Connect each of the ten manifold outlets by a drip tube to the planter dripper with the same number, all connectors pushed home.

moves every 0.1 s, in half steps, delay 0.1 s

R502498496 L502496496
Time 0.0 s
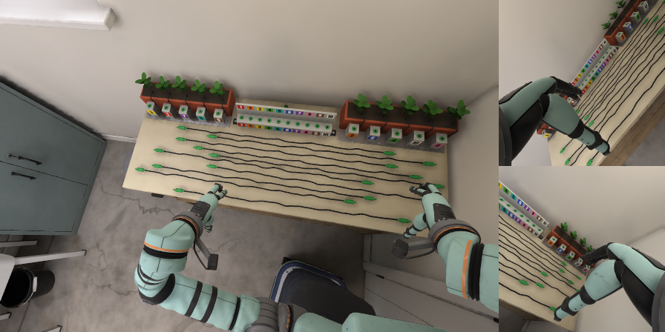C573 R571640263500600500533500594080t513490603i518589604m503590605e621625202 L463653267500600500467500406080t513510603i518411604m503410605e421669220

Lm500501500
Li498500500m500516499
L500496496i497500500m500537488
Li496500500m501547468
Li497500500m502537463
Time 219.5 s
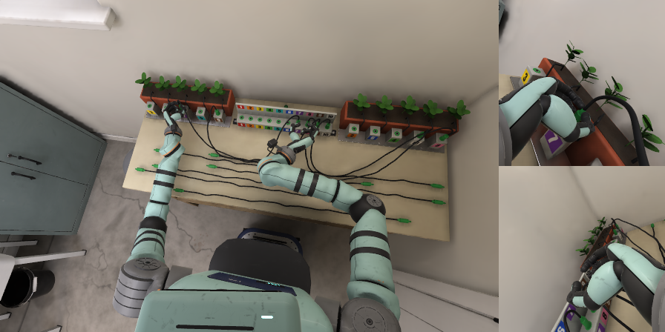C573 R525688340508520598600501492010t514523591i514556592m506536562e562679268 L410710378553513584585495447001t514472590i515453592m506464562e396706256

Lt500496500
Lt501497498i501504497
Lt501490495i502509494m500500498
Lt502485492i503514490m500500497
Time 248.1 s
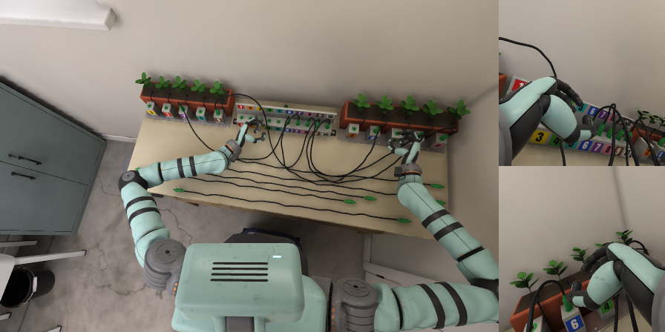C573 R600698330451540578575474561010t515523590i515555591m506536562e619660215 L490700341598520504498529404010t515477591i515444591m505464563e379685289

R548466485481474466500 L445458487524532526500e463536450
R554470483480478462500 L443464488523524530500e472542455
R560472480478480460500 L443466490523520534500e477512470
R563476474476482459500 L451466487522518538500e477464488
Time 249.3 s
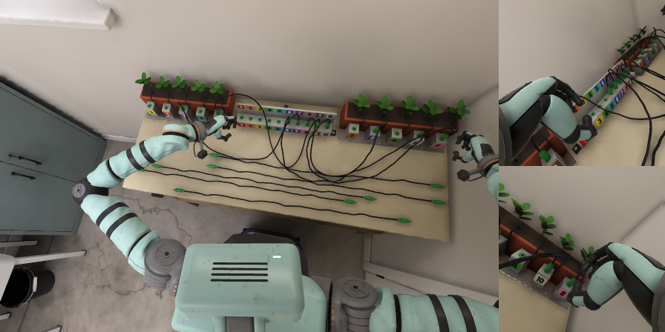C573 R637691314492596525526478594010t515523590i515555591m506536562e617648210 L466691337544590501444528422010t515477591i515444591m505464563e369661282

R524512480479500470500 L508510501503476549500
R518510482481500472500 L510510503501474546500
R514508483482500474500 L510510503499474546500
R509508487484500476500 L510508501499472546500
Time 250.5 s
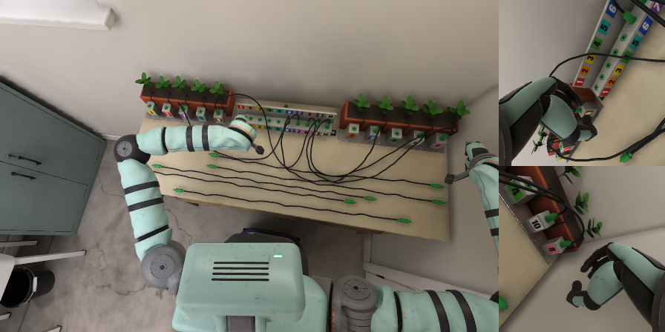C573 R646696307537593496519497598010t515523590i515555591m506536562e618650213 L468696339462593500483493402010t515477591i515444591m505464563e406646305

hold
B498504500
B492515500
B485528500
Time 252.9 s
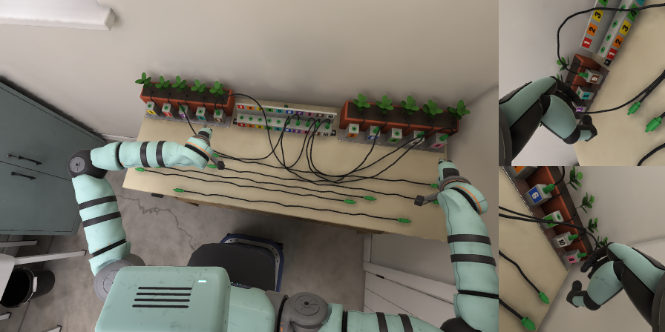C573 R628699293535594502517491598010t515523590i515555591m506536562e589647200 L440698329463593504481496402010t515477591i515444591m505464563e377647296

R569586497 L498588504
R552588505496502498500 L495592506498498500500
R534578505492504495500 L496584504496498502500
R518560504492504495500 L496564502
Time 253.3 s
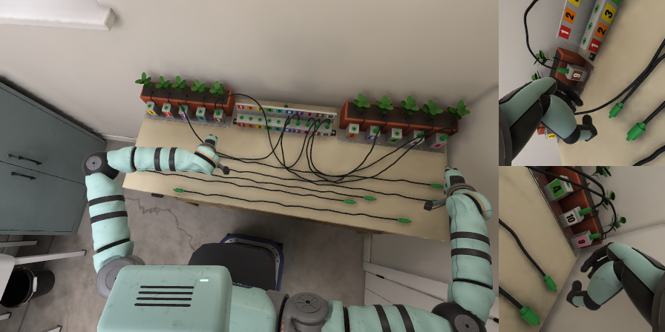C573 R641718294536593499518494598010t515523590i515555591m506536562e591660206 L440718330462593502482495402010t515477591i515444591m505464563e378659298

R506542503492502497500 L498542500498500500500
R500518500 L496520498498500500500
R498502500
L498498498
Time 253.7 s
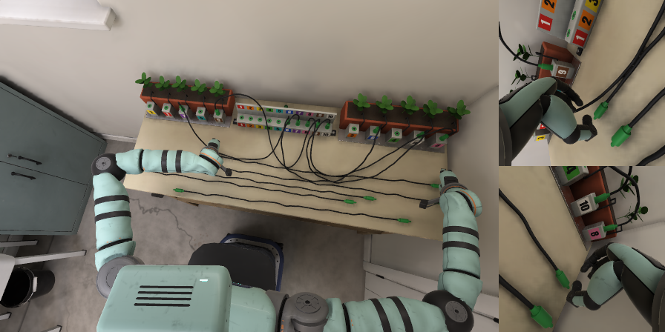C573 R642724294537593496519497598010t515523590i515555591m506536562e591664209 L439724330462592501482493402010t515477591i515444591m505464563e379663298

R496496498
hold
hold
R496508500 L496502480500506500500
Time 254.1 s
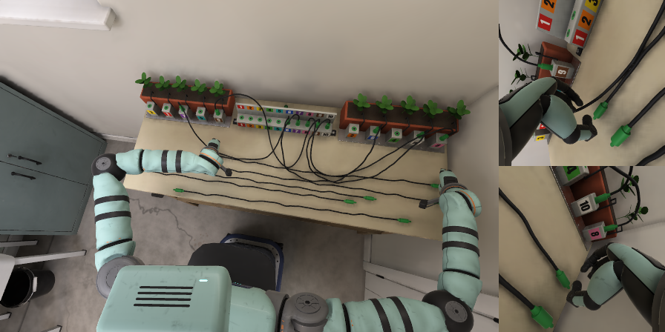C573 R642724294537593496519497598010t515523590i515555591m506536562e591664209 L440724330462593501482493402010t515477591i515444591m505464563e379663298

R496522500500502498500 L493508465500512500500
R496524500 L494520475500510500500
R498520500 L498528496
R498518500502502500500 L501526512
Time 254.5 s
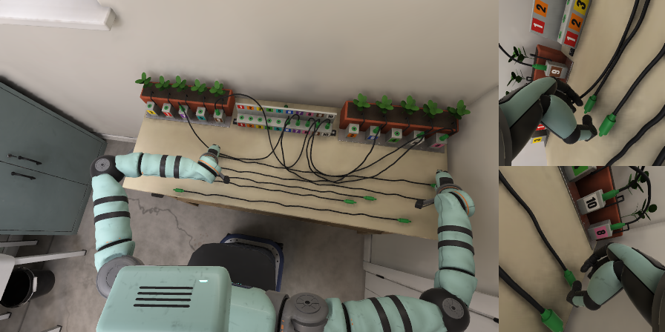C573 R642730294538592495520497598010t515523590i515555591m506536562e591667210 L439729326462592503476493403010t515477591i515444591m505464563e378666298

R498516500 L502518518
R498510498 L501514514
R496504498 L499516510
R496502500 L497516506i500498503
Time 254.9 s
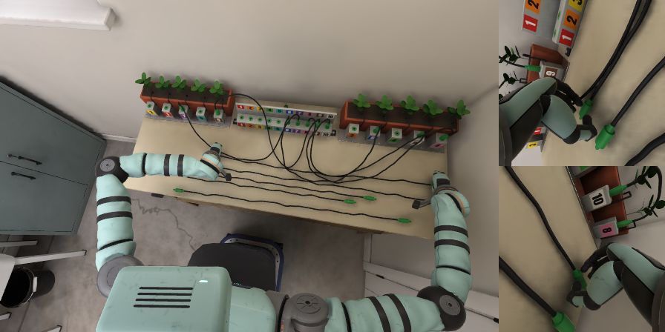C573 R642733294538593496521496598010t515523590i515555591m506536562e591669211 L440733330462592503476493403010t515477591i515445591m505464563e379669298

Rt500502500i500497500 L498504504t500498500i500502501
Rt500504500i500495500 L498500500t500495499i500505500
R498496496 Lt500495500i500505500
Rt500503500i501495500 Li501505500
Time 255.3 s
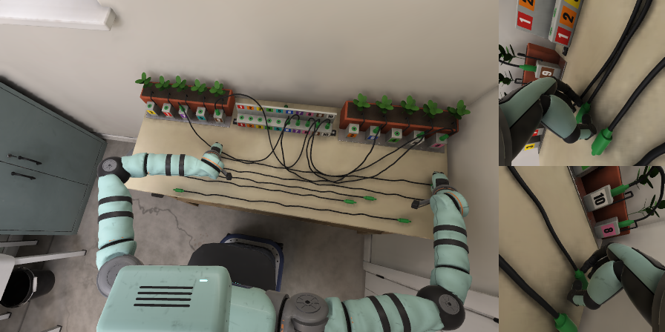C573 R642734294538593496521496598005t515526590i515552592m506536562e591669211 L440734330462592503476493403005t515473590i515447592m505464563e379669298

Rt500502500i501495500 Lt500498500i501505500
Rt500499499i500498499 Lt500501499i500503499
Rt500505497i501494496m500500498 Lt500495497i501508496m500500498
Rt501510494i502490493m500500497 Lt501489494i502513493m500500497
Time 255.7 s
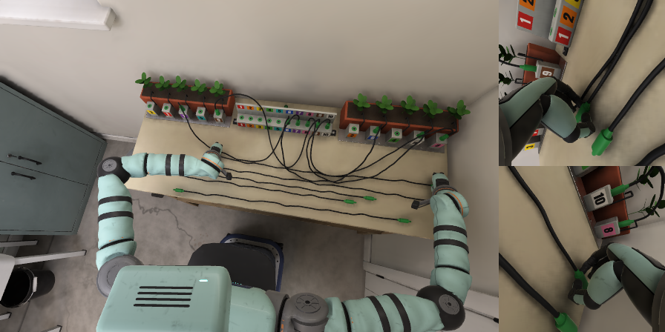C573 R642734294538593496521496598004t515526590i515549591m506536562e591669211 L440734331462592503476493403003t514473590i515450592m505464562e379669298

Rt501512494i502489493 Lt502487493i503514492
Rt501512495i502488494m500500497 Lm500500497
Rm500500497 Lt502487494m500500497
Rt503512495
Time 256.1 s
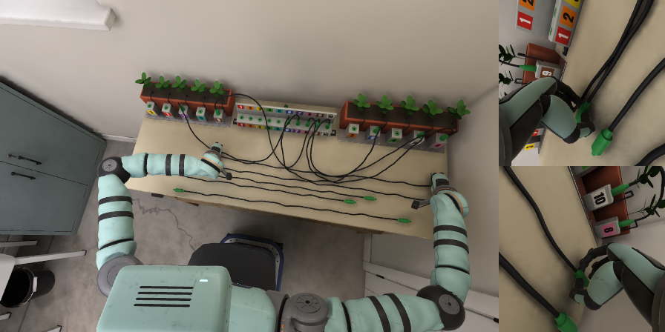C573 R642734294538593496521496598001t513528589i519548591m506536558e591669211 L440734330462592503476493403002t515472590i515451591m505464558e379669298

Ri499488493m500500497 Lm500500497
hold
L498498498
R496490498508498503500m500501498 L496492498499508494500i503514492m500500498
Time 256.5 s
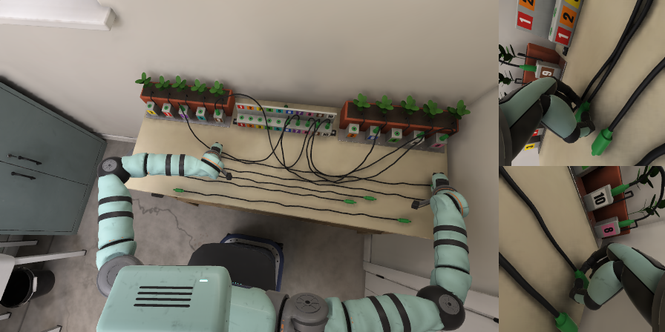C573 R642734294538593496521496598002t515528590i515548592m506536555e591669211 L440734330462592503476493403002t515472590i515451591m505463555e379669298

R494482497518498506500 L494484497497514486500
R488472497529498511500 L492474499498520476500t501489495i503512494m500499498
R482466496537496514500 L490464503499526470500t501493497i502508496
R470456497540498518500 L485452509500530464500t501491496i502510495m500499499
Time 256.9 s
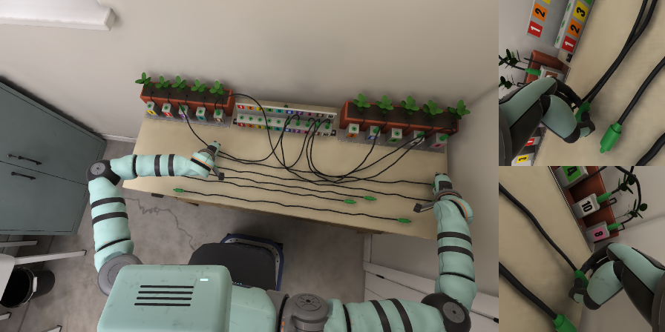C573 R640729295530594515519478596002t515528590i515548592m506537553e592666205 L439729331478597506461497408002t515472590i515451592m505463553e367668294

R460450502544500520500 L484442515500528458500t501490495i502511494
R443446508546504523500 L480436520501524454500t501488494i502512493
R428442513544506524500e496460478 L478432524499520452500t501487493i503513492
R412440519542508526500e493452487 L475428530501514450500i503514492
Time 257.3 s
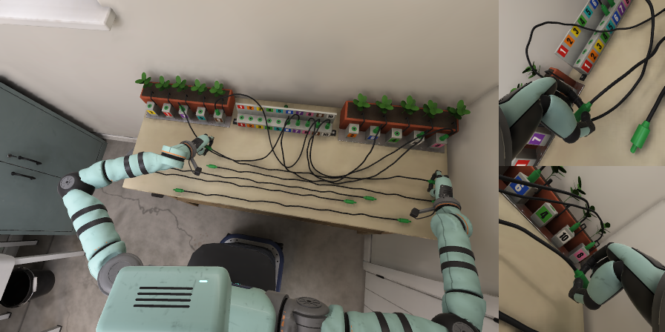C573 R628718298516588545528452583002t515528590i515548592m506537553e591658197 L437716335512599507446513417002t515472590i516451592m505462553e351664283

R403442523539510528500e492454497 L473430533501510450500
R399446526535512528500 L473436533501506454500
R397452528532512525500 L477440534500500456500
R397458530528514523500 L479446532500496458500
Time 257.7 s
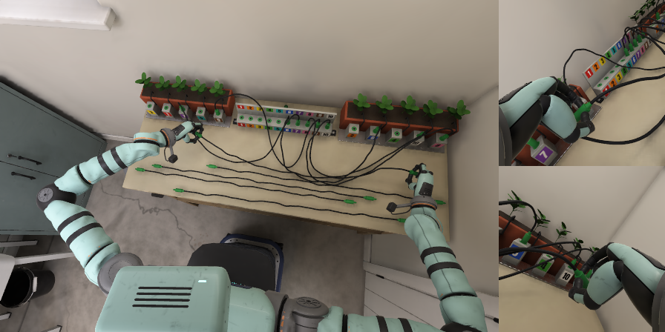C573 R606706304505575567546439565002t515528590i515548592m506537553e590650197 L432702343546589506450532419002t515472590i515452592m505462553e343660276

R394460532526514523500 L477454530500494460500
R392464534526514523500 L477460530502494462500
R390468535524516522500 L479464530500492462500
R390472537522516522500 L481472528498488462500
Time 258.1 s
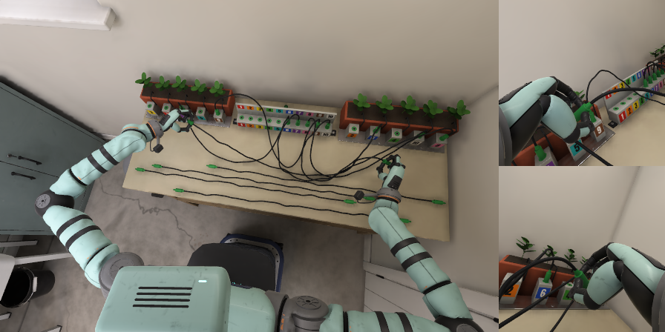C573 R582698312502561579563438547002t515528590i515548592m506537553e591660202 L428692350569571509466544417002t515472590i515452592m505462553e341667273

R390476537522516522500 L481478528498486464500
R392482540522518520500 L483482526497484466500
R391486541520520520500 L484486524497482466500
R389490541520520522500 L484492524496480463500
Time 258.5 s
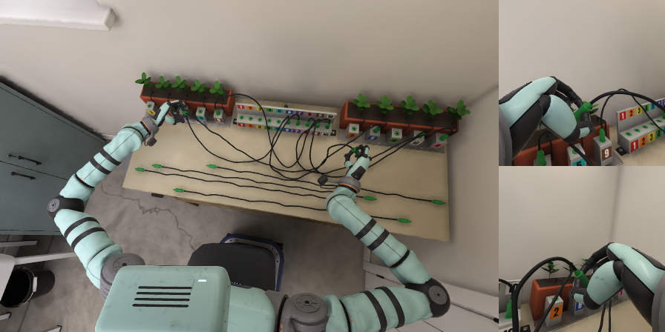C573 R558694321505549587578444527002t515528590i515548592m506537553e587684222 L425688357584551517489548413002t515472590i515452592m505462553e341678271

R389496543520520524500 L484500523494478463500t502488494i503512492
R391502545520520524500 L486506521493474465500t502487494i503514492
R391506545520520524500 L490512521491470467500t501489495i502512493
R395512544518520524500e386548593 L492516519489466467500t501493497i502508496m500500499e509500511
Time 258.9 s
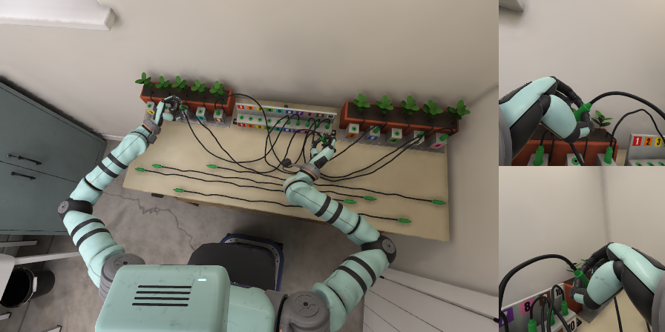C573 R534694332511537592590456507002t515528590i515548592m506537553e567702246 L422689363590529532518542411002t515472590i516452592m505462553e342683271

R403516543516518526500e386534577 L492520517487462469500t501494498i501507496e513506513
R418518540516516526500e394524558 L497526514487460473500t502493497i499508495e518508518
R430522535514516523500e403514545 L499528512484458476500t502491496i500509494
R443524529512514523500e416506534 L501528508482456478500t502489495i501511494
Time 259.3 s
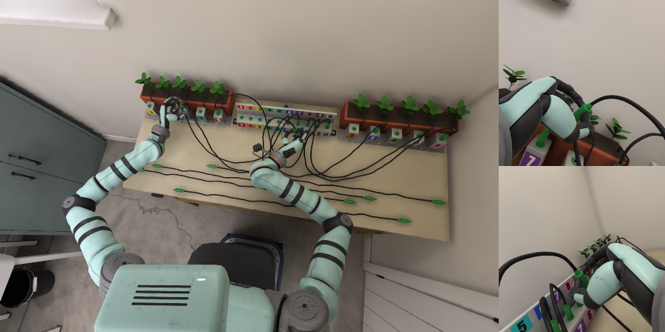C573 R517698341517530594596472492002t515528590i515548592m506537553e548707258 L420694367584515553548528417002t514472590i516452592m505462552e344684273

R455524526510512523500e431502527 L501530508480454482500t502488494i502512493m500500501
R468524523508510523500t501514494i503486492m500500499e446498521 L505526507479454486500t502487493i502513492
R476520518508506521500 L507522507477456490500t503486493i503514492
R487516513506504519500 L508516505479460494500t502486493
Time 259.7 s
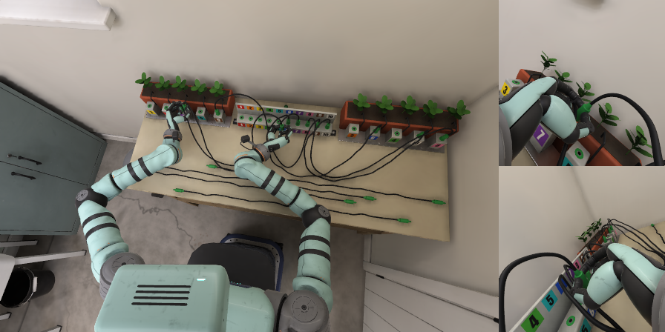C573 R507705348521526594598491481002t514528590i515548592m506537553e530707265 L420701371561517578578506438002t514472590i517452592m505462553e353688280

R495514508502504518500 L506512503480464496500
R498508504501502514500 L504508502486472499500t502487494i502512492
R500504502501502508500 L504504502490482499500t502488495i502511493
R500500500 L502500502494490499500t502493498i501508496m500500499
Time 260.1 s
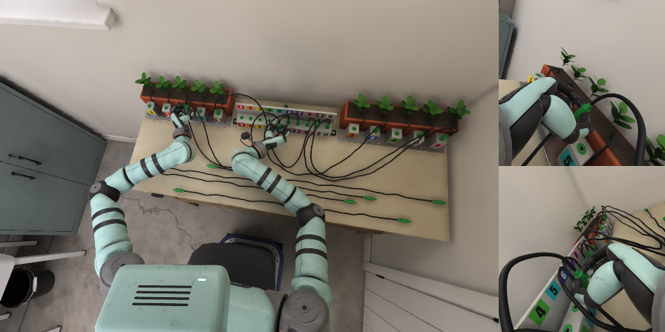C573 R506708350521526594598501478002t514528590i515548592m506537552e527707265 L420704372544525586589498455002t513472590i518452592m505462553e360689285

Li499507497
L500496498
hold
Li501508496
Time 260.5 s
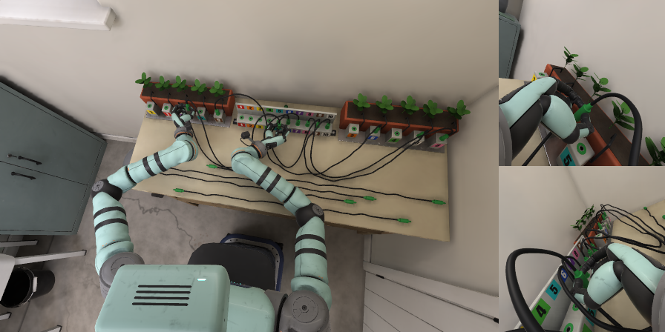C573 R506708350521526594598502478002t514528590i515548592m506537552e527707266 L420705372542526587590498457003t514473591i515452593m505462552e361689286

R500498498
L502496498
L504496496
hold
